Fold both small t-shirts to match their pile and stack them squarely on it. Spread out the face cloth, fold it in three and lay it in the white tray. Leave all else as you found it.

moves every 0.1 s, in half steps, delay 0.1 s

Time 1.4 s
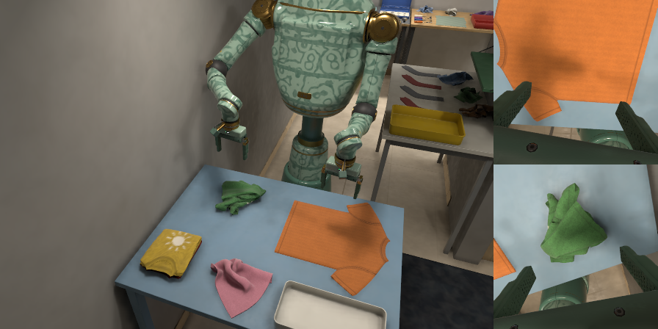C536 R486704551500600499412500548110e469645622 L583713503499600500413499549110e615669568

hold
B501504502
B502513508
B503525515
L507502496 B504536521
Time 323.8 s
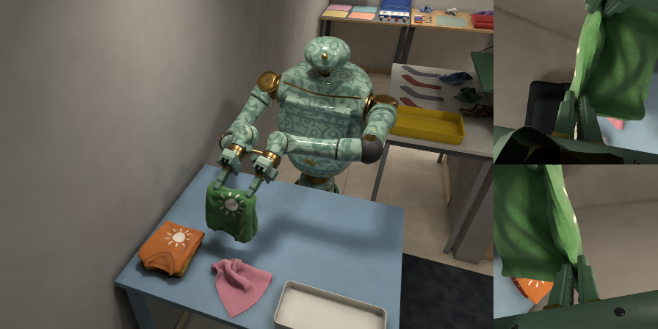C536 R476694487456549425484413453007e484713582 L502695478449549429516586548005e600663498

Re589534477
R501500501e571522481
Re535510490
R501498501500500500500
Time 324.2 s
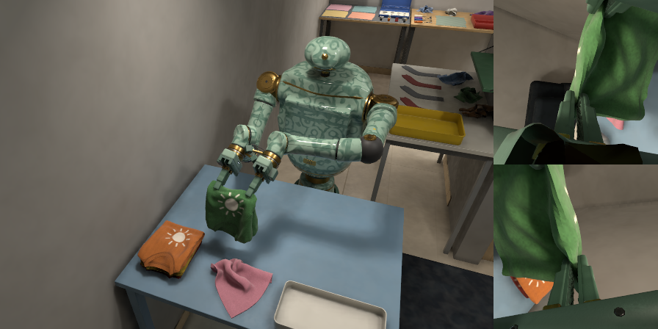C536 R476695487456549425484413453007e502721578 L502695478448549429516586548005e600663498

hold
hold
hold
hold
hold
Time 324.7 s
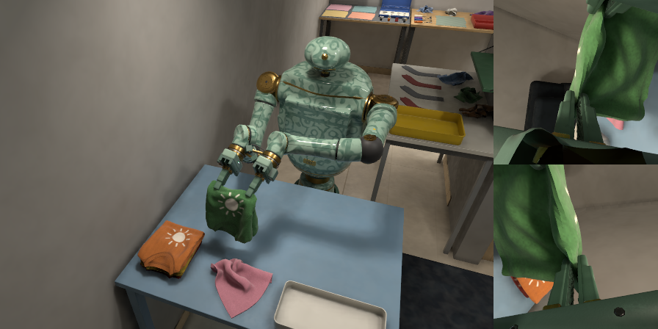C536 R476695487456550425484414452007e503721577 L502695478448549429516586548005e600663498

B501497500
B504489499
B509479498
B513469498
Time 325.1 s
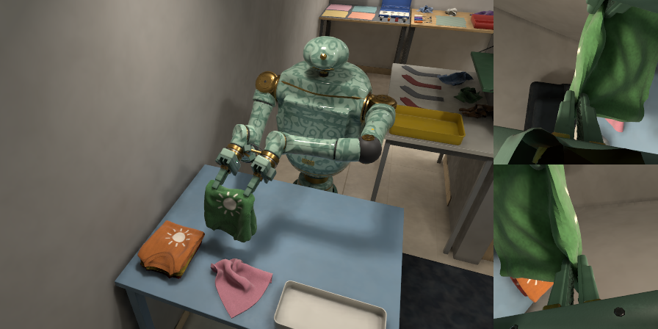C536 R473694488455549425484413453007e501721578 L499694478448548430516586548005e598663499

B517461498
B519456497
B520453497
L500498503 B520453497
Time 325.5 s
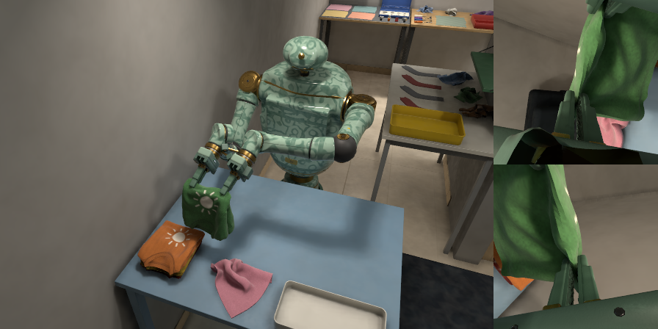C536 R452695490455550426483414453007e483721580 L478695481448549430517586548005e579663500

B518456497
B516462497
B513470498
B508480499
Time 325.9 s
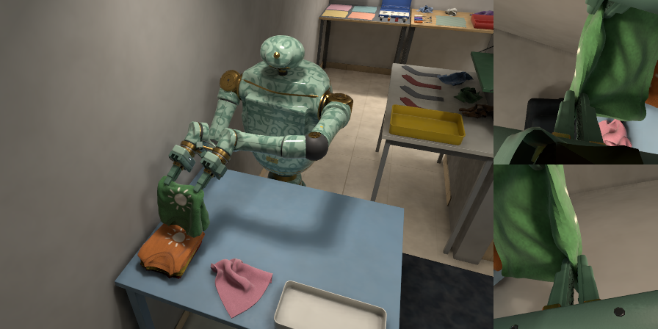C536 R431695494455550426483414453007e462721583 L456695485447549430517586547005e558663503

B504491499
hold
hold
hold
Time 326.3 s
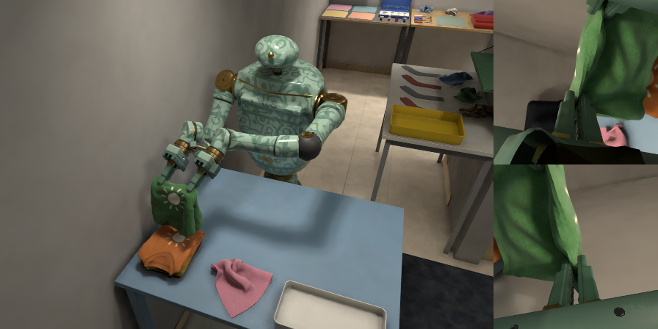C536 R428695494454549426483414453007e456721584 L453694485447549431517586547005e552663503

hold
hold
hold
hold
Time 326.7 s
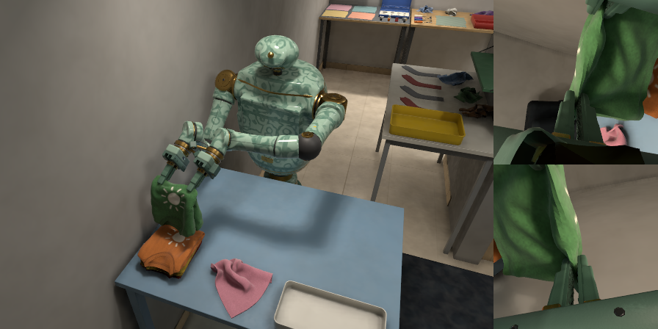C536 R427695494454549426483414453007e456721584 L453694485447549431517586547005e552663503

hold
hold
hold
hold
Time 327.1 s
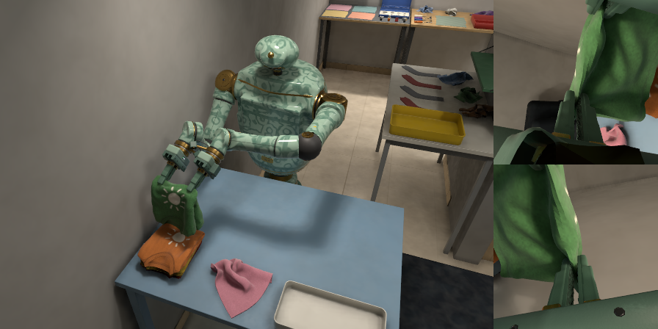C536 R427695494454549426483414453007e456721584 L453694485447549431517586547005e552663503

hold
hold
hold
hold
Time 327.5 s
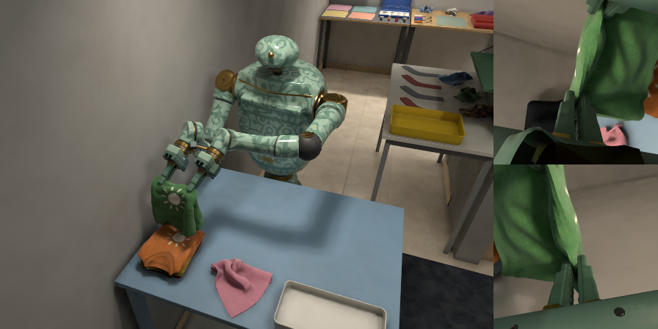C536 R427695494454549426483414453007e456721584 L453694485447549431517586547005e552663503

hold
hold
hold
hold
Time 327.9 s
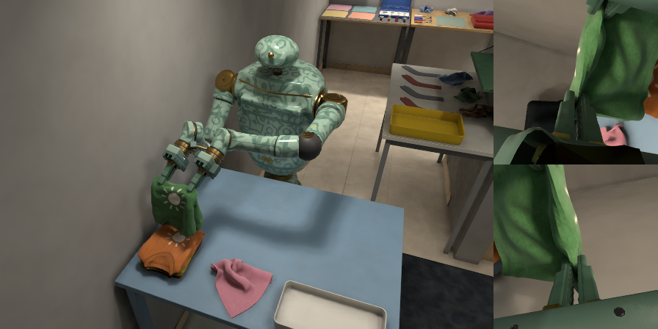C536 R427695494454549426483414453007e456721584 L453694485447549431517586547005e552663503

hold
R501496501 L501496501
Re501506490 Le500504497
Re502514482 Le499510493
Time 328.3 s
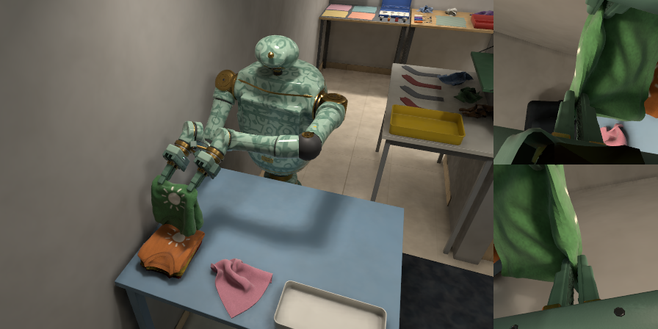C536 R428694495454549426483414453007e456721583 L453694485447549431517586547005e552663503

Re503518477 Le497514491
R500498500e503516480 L500498500e499512493
R501500501e502512487 Le497510494
Re501504493
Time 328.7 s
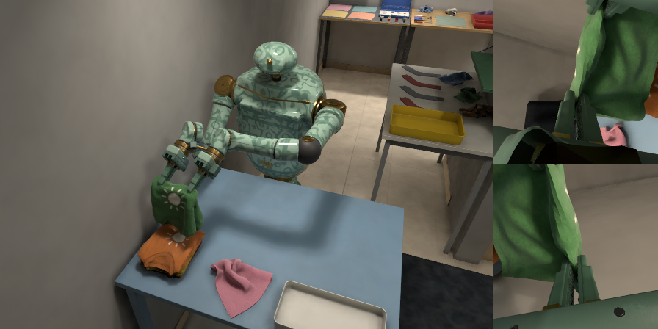C536 R428695494454550426483414453007e456724580 L453695485447549431517586548005e552665501

hold
R500498500
hold
hold
hold
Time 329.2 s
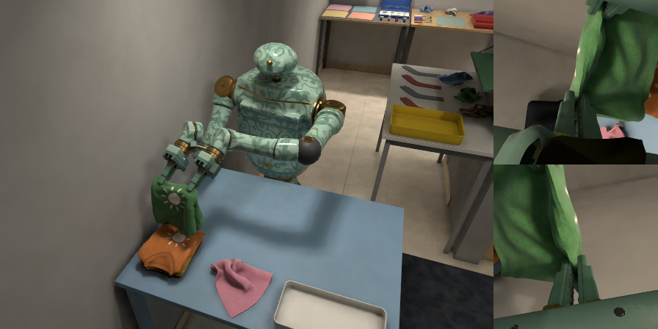C536 R427695494454549426483414453007e457725579 L453694485447549431517586547005e551666501

hold
R500498500 L499500499
R497498494 L497500491
R493498487497500500500 L494500486497502500500
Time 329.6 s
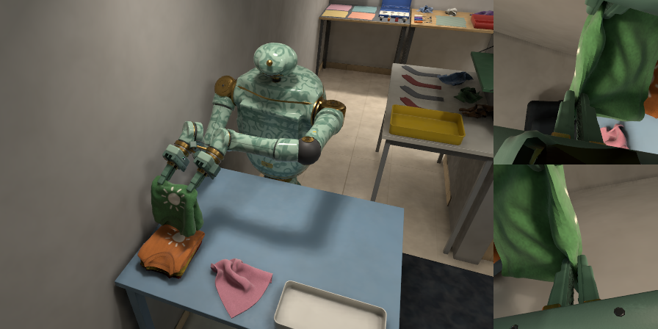C536 R427695494454549426483414453007e457725579 L452695485447549431517586547005e551666501

R493500482 L493500482
R490500476 L490500476499500501500
R487500473497500503500 L489500472497500503500
R486502469496500501500 L488500467
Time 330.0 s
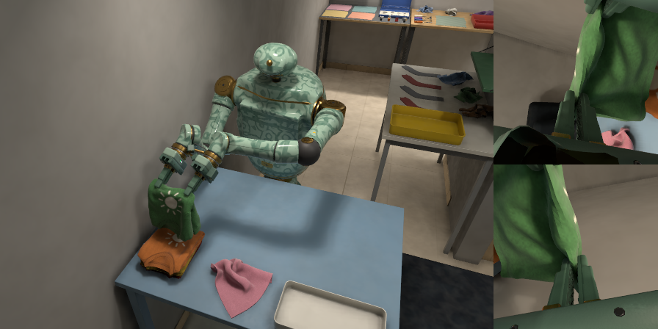C536 R425695489454549426483413454007e455723578 L451695479447548430517587546005e551667501

R486500466 L488500465
R486500463496500501500 L486500463496502501500
R485502462 L485502462
R482502462496500501500 L485504462497500503500
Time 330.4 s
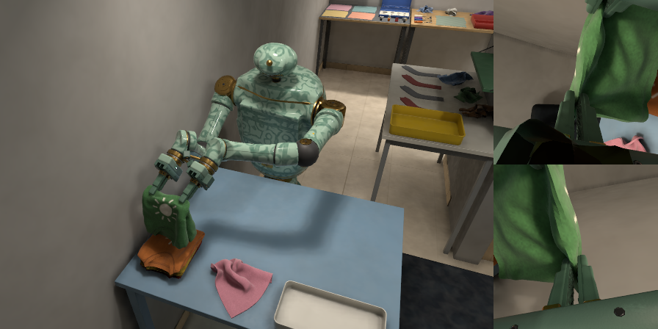C536 R422695481454547425484412456007e451719576 L447695471446546430517588544005e550668502

R483500463 L485502462497500503500
R486502463496500501500 L486500463496502501500
R488502465 L486502466496502501500
R488502467496500501500 L487502470
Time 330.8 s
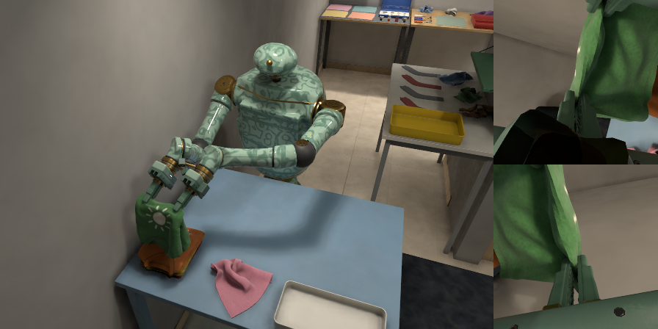C536 R418696471453545424484411458007e449712573 L443696461445543429516589542005e547670503

R489502472 L489504472497500503500e487498507
R490502476496500501500 L490504473e487500507
R492504474 L492504474496502501500
R492506474496500501500 L492506474
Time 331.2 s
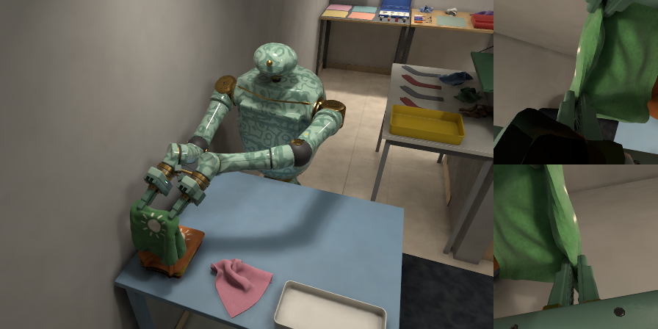C536 R416697464453543423485410460007e448708571 L441697455444541428515590540005e544671505

R492508474 L492508474497500503500
R489508474496500501500 L490510476496500501500
R489510474496500501500 L490510473496500501500
R490512476496500501500 L492510474
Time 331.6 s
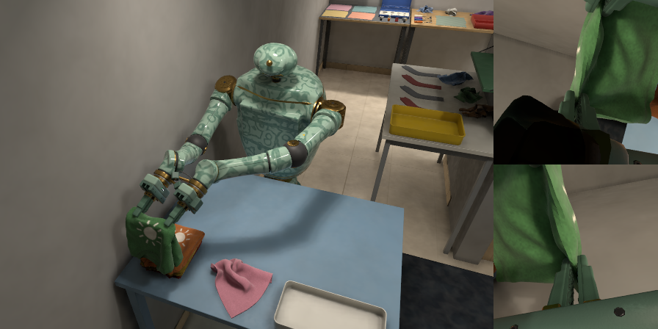C536 R414699459452540422486409462007e448705569 L439700449443539428514591538005e541673507

R492512477496500501500 L493512476496502501500
R493510479 L492512480496502501500
R493512482497500500500 L493512482
R494512486496500501500 L493512484497500503500
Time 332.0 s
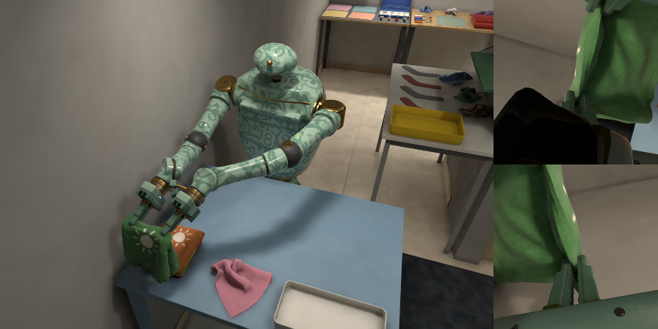C536 R412702453452539421486408463007e448701566 L437702444442538427514592537005e537675510

R496512490 L496512487
R497510491 L497512491497500500500
R499510496 L500510494
R500512500 L500510500
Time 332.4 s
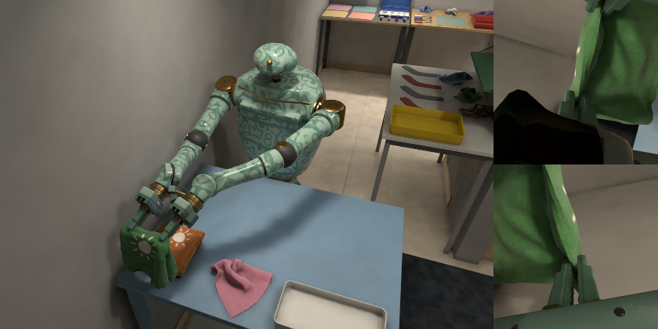C536 R411705451452537420487407465007e449698565 L436706441442536427513593535005e533678513

R501512501 L501510501
R501510504 L503510503
R503510506 L503510506
R501508507500500500500 L504510507
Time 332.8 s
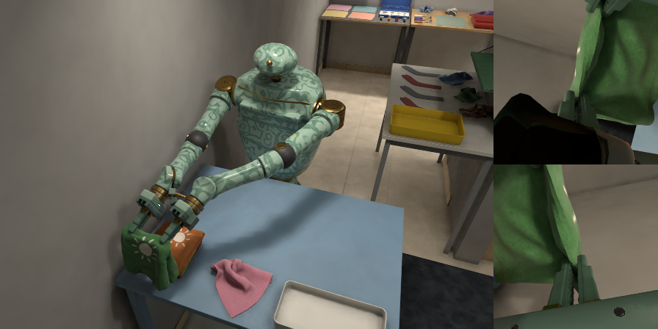C536 R411709451452537421487407465007e449700566 L436709442442536427513593535005e533680513

R501508507 L504508507501500499500
R503510509501500499500 L503508509503500500500
R504510510 L503508511503500500500
R506506514503500500500 L506508514501500499500
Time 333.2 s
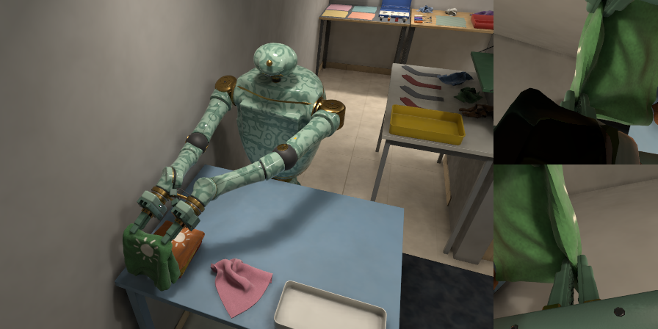C536 R412711453453538421486408464007e449702567 L437711443442537427513592537005e534681512

R507506518 L508508517503500497500
R508506523504500499500 L510508521506500497500
R510508527506500497500 L510506527506498497500
R511508528506500497500 L513506530506498497500e517492486
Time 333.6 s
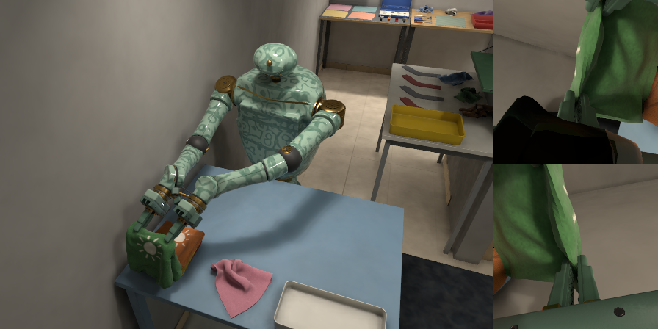C536 R413713457453542422486409460007e448708570 L438713448443541428515591540005e538681509

R511508528506502497500 L513508530506498497500
R513508530506502497500 L513508530507498496500
R514510531507500499500 L512510533507498496500
R512512533509500497500 L512512533506500497500
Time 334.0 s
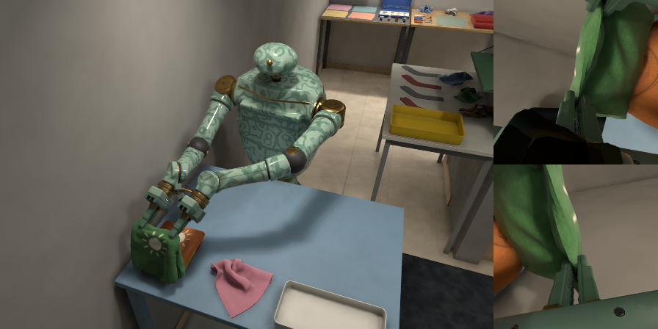C536 R416715463453546424484411457007e448712573 L441715454445545430516588544005e541680507

R511514534507500496500 L514514534506500497500
R512514533507500496500 L512514533507498496500
R513514530507500499500 L511514531507498496500
R510516527509500497500 L511516528507498496500
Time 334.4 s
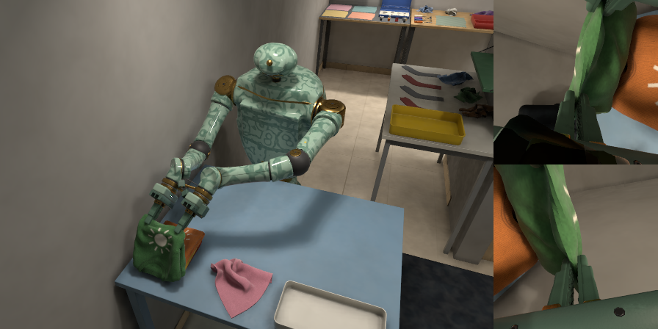C536 R418718470455551427482414451007e449718577 L443718461447550431518586549005e544681505

R510518524507500496500 L511516526507498496500
R510518524507500496500 L510518524509498494500e501498499
R510518524507500496500 L510520524509498494500e500498500
R508518523507500496500 L508518523507498496500
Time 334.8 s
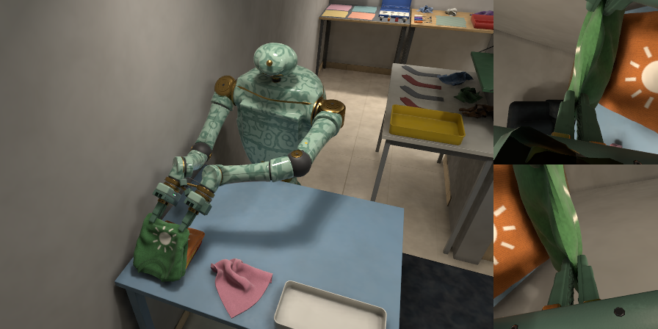C536 R420723477457557430480418446007e450723580 L446723467450556434520582554005e545682505

R508516520507500496500 L508516520507498496500
R506512514506500497500 L506512514504498496500
R503508509 L503508509
R503504506501500499500 L503504506501500499500
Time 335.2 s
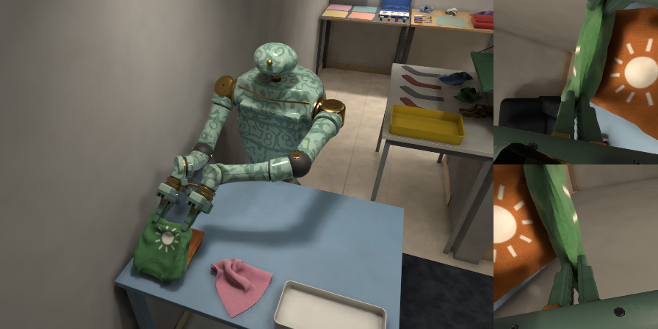C536 R421726480458560432479421443007e451725582 L447726470452560435521579557005e545683505

hold
hold
L500498500
hold
R503502503501500499500 L501502504
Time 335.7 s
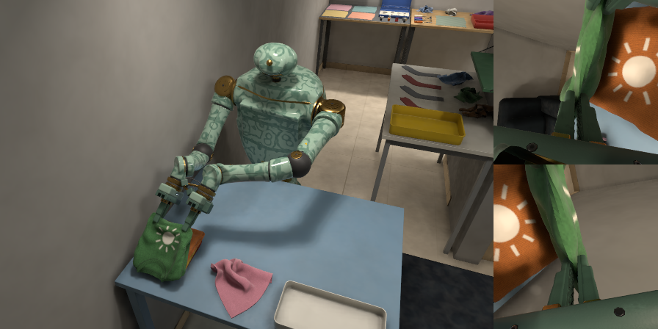C536 R421726480458560432478421443007e451725582 L447726470452560436522579558005e545683505

R504508507504500499500 L503506509501500499500
R506514514 L507512513504498499500
R507518518504500499500 L507518518504498499500
R507520521506500497500 L508522523504500496500
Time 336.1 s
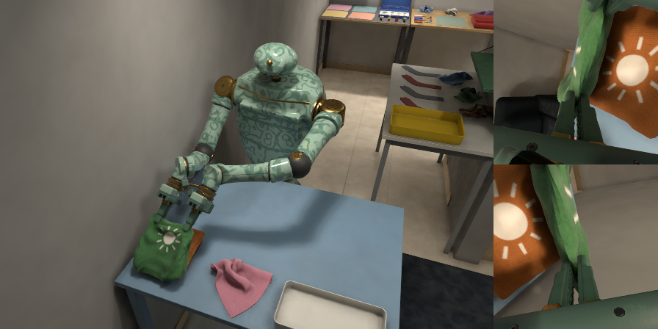C536 R422729482459562433478422441007e452726583 L448728472453562437522578559005e545683505

R508524523506500497500 L508524523506500497500
R510522521504500499500 L510524521506498497500
R508522520504500499500 L508522520504498496500
R507518518504500499500 L507518518
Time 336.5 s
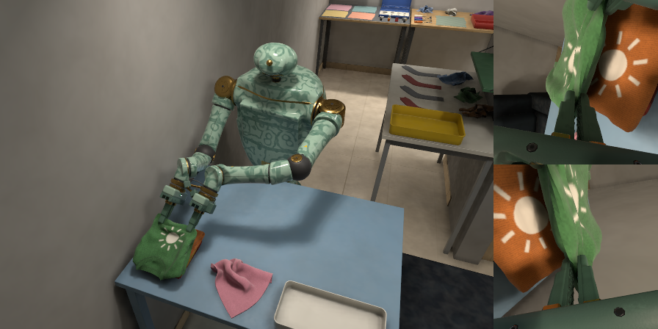C536 R424734486460565436477425438007e453729586 L449734477455565439523575562005e546686505

R507520518506500497500 L507516518504500499500
R507518516 L508518517504500499500
R506518517504500499500 L508518517503498497500
R507518518504500499500 L506518517503498497500
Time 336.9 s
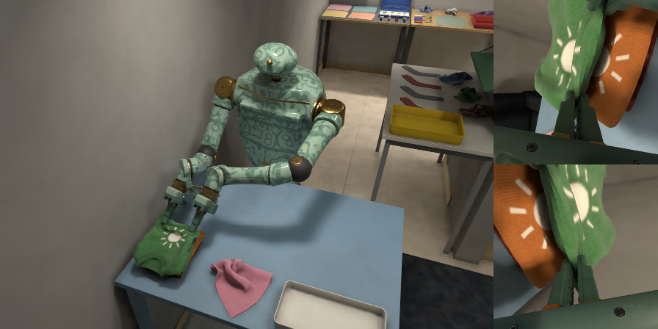C536 R425738490461568438476427436007e454732589 L451738481456567440524573564005e546688506

R506516517504500499500 L506516517503500497500
R506514514 L506514514
R506512511 L506512511503500500500e499500499
R503510509501500499500 L504510510
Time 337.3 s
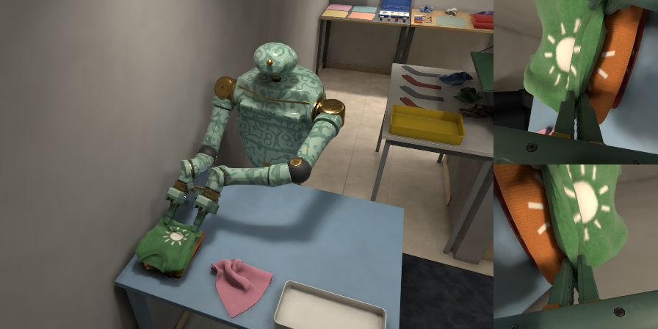C536 R427742494461569439476429434007e455735593 L452742484457569441524571566005e546690506

R503506506 L503506506501500499500
hold
hold
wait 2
L503498503
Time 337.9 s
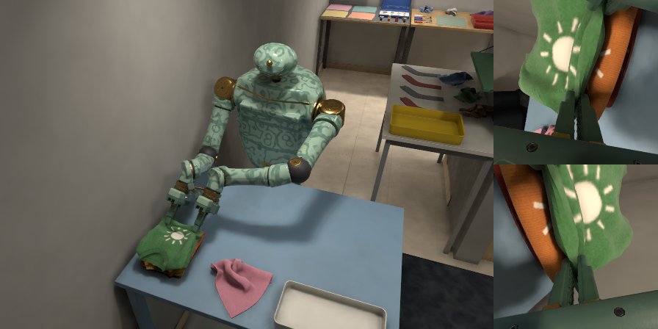C536 R427743494462570439476429434007e455735593 L452743485458569442525571566005e546690506

R503500503
R504500504 L503500503
R504500504 L504500504
R504500504 L504500504
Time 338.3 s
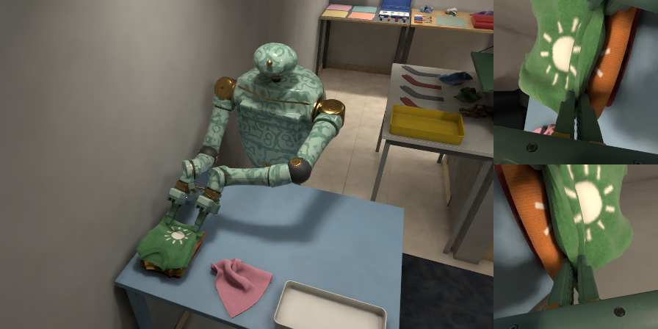C536 R427743495462570439476429434007e455736593 L453743485458569442525571566005e546690506

L504500501
hold
L501500501
hold
R501498501
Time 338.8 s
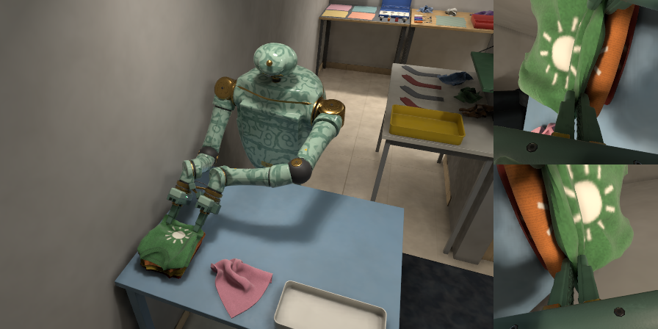C536 R428743495462570439476429434007e456736594 L453743486458569442525571566005e547690506

hold
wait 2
R500498500 L500496500500500500510
R499496499500500500511 L499496499500500500513
R499494496 L499494496
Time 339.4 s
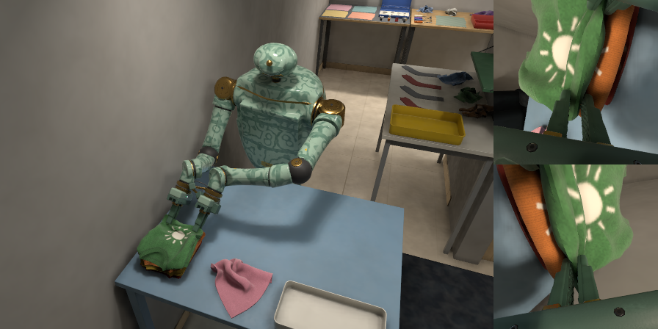C536 R428743495462570439476429434008e456736594 L453743485458569442525571566018e547690506

R499494496500500500506 L499492496500500500506
R499494496 L499494496
R500494497 L500494497
R501496501 L501494501
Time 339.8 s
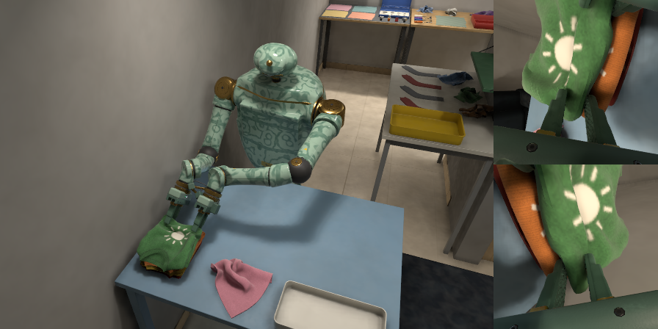C536 R427742494462570439476429434024e455735592 L453742484458569442525571566024e546690506

R503496506 L503496506
R503496511 L503498511
R504498516 L506498514
R507498518 L507498518
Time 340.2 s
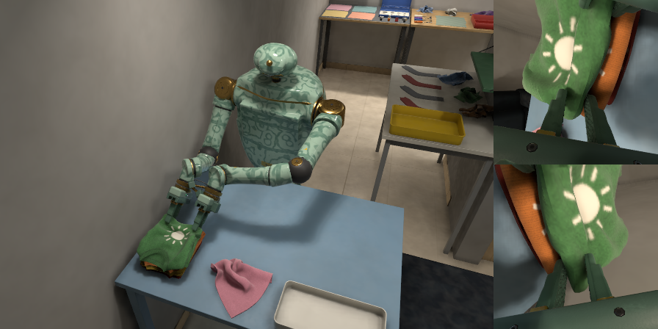C536 R428741495462570439476429434024e456736593 L453742486458569442525571566024e547689505

R508498520 L508498520
R508498520 L508498520
R507498518 L507498518
R508498517 L508498517
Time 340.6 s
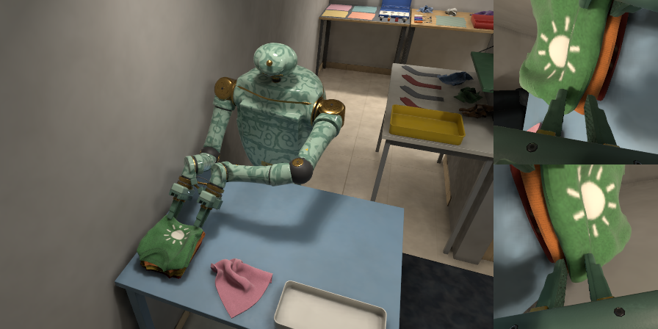C536 R429741500462570439476429434024e457738596 L455741490458569442525571566024e547690505

R508496514 L508496514
R507492513503500500500 L507492513
R507488510 L508488509501498499500
R507480507503500500500 L511480509
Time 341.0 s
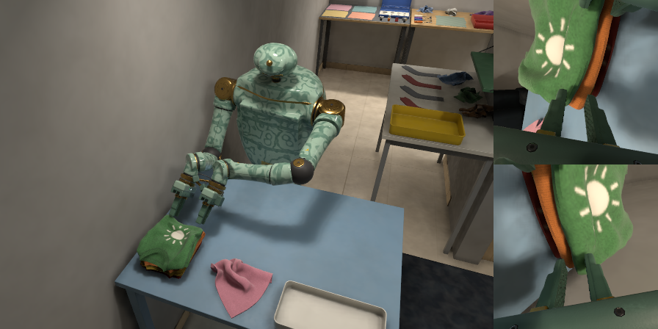C536 R431740503462570440476430433024e458739598 L456740493458569442525571566024e548690505

R508472509504500499500 L513472507504500499500
R508466509504500499500 L514466506
R507464507504502499500 L516464504506500497500e511472489
R508464506506502497500 L516464504506500497500e511470489
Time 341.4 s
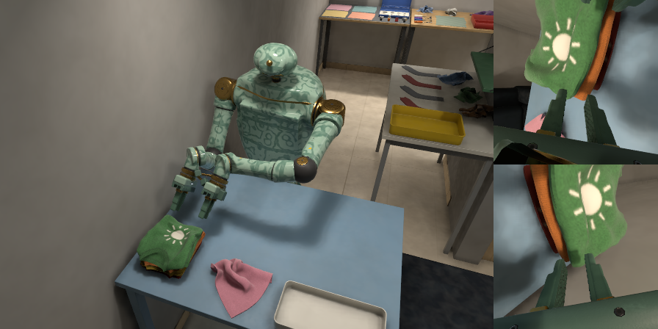C536 R432734504462572442475432431024e461738595 L459734494459571443525569568024e550687503

R507464507506500497500 L514464503506500497500
R506466506504500499500 L514468500504500499500
R504472504504500499500 L511472503504500499500
R504480501 L507478501
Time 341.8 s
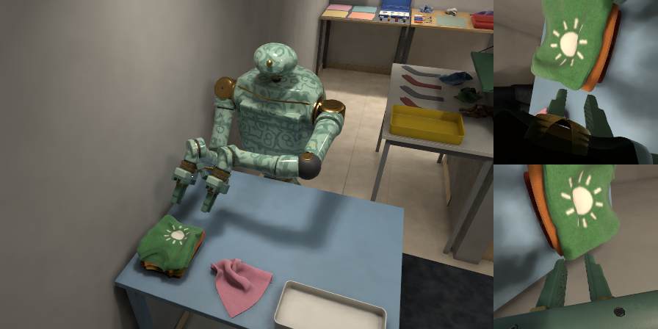C536 R434727506463575445474435429024e465735588 L462727495460574446526565571024e553681501

R504486501 L506486500501500499500
R501492501
L501496501
hold
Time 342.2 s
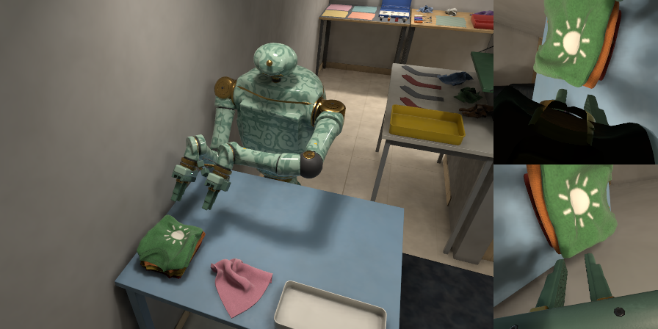C536 R434724506463575445474435428024e466734586 L463724495460575447527564572024e554679500

R501500501
hold
L500500500
L501500499
L506500497500502497500
L510498493500504494500
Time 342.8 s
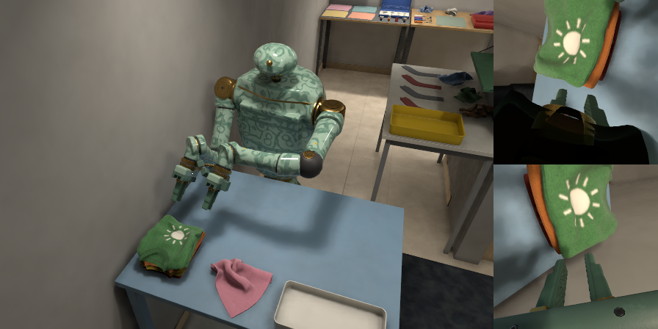C536 R434724506463575445474435428024e466734586 L463724495460575447527564572024e554679500

L516498487497508491500
L521500482496510487500
L528500478497512483500
L531500475497516480500
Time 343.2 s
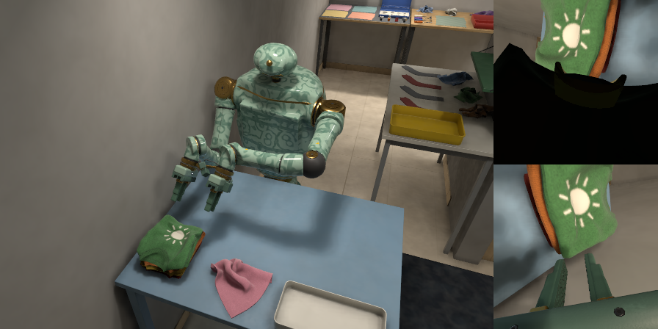C536 R434724506463575445474435428024e466734586 L467724492463577448535563569024e557678499

L533500471496518479500
L537500466496518479500
L541500465495520477500
L543500464493522476500
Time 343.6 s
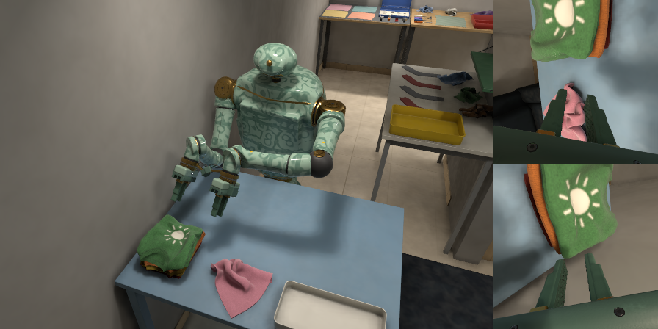C536 R434724506463575445474435428024e466734586 L475725484469582451556557560024e564676496

L543500464495522475500
L541500462496522476500
L543500461496522476500
L541500462497522477500
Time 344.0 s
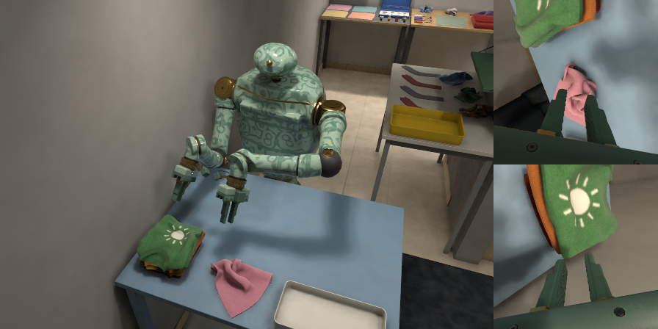C536 R434724506463575445474435428024e466734586 L485725476477585453575547547024e571674495

L540500464499522479500
L538500465497522480500
L536502468499522482500
L533504468502522484500
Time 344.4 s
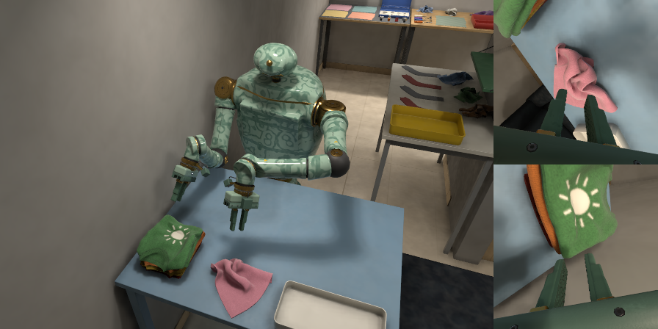C536 R434724506463575445474435428024e466734586 L493725469482587455587535534024e575674494

L533506468503524486500
L534512466503526486503
L533520465503526486500
L533526465503528486500
